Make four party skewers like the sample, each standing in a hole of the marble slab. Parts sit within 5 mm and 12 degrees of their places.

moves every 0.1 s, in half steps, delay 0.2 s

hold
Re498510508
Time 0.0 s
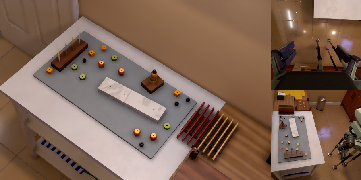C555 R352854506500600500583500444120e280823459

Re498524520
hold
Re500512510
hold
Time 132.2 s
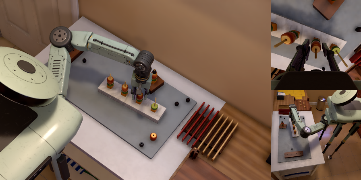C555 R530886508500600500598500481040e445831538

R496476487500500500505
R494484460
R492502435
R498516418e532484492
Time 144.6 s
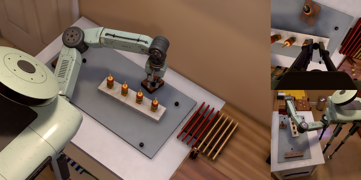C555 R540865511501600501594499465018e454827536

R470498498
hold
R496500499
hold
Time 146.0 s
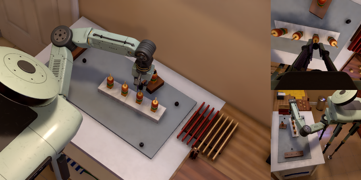C555 R530871507500600500594500465018e447829537

R500536500
R500518500500500500511
hold
hold
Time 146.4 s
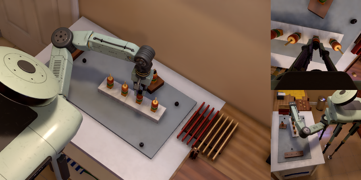C555 R530878507500600500594500465019e447833538

R500500500
hold
hold
R500484500
R500464500
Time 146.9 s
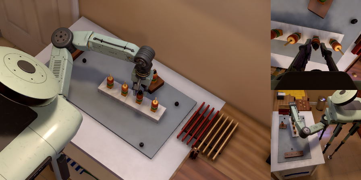C555 R530878507500600500594500465029e447833538

R502440498
R510432500502500500505e515460485
R540462502e535472487
R573506502500500500500e563496490
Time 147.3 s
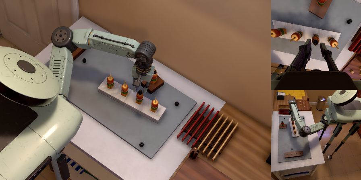C555 R531867507500600500594500465031e448828536

R585544503e575518494
R581566502e568528495
R577574501e564532494
R579576502e565538492
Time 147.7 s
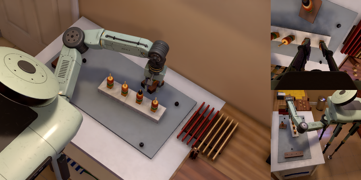C555 R547874508499600500594501465034e463830535

R581576502e565538489
R581572502e564538484
R571556502e559530481
R565544503e551522480
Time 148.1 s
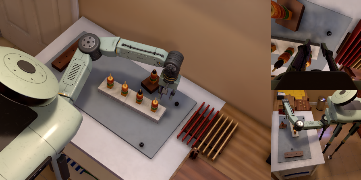C555 R564889509499600500594501465034e478838532

R548526503
R531512500
R514504501
hold
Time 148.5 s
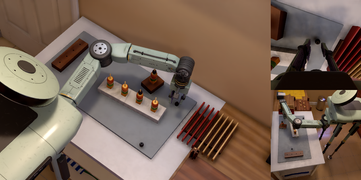C555 R575895509499600500594501465034e487841528

R500502500
hold
hold
hold
